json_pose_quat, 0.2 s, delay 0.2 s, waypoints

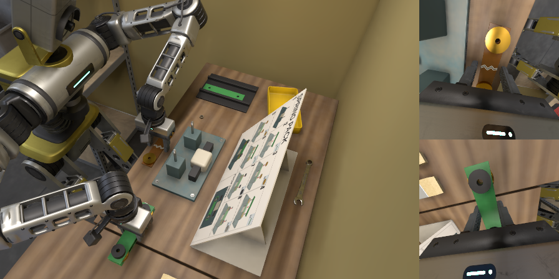R 409 -286 61, 0 0 -100, -100 4 0, 35. L 320 17 14, 0 0 -100, -100 3 0, 50. Base. Camera 686 -518 823, -21 59 -78, 93 36 2
{"right": {"position": [0.409, -0.286, 0.061], "rotation": [0.000, -0.694, 0.720, 0.002], "gripper": 0.035}, "left": {"position": [0.320, 0.017, 0.014], "rotation": [0.000, 0.697, -0.717, 0.000], "gripper": 0.050}, "base": [0.000, 0.000, 0.000]}

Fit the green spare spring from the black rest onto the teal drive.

{"right": {"position": [0.409, -0.285, 0.063], "rotation": [-0.003, -0.694, 0.720, 0.002], "gripper": 0.025}, "left": {"position": [0.326, 0.033, 0.060], "rotation": [0.000, 0.752, -0.660, 0.000], "gripper": 0.044}}
